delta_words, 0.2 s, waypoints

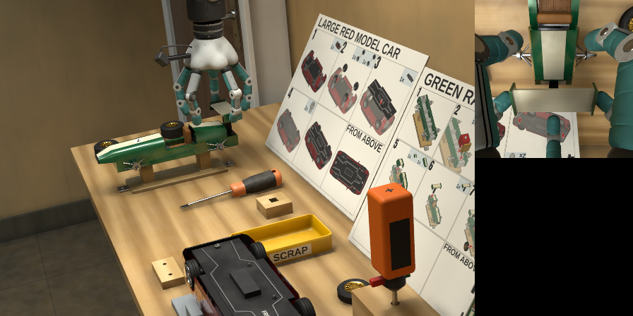R -101 503 1496, -4 100 -1, 56 3 83, 102, tips 0 -60 147, 57 -19 147, 33 47 147, -36 48 147, -55 -17 147. Base. Camera 628, -4 38 92, 99 11 0

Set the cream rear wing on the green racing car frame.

R right 0 open 7t500496500i504499500m503503500r498503500l496499500 B500500500
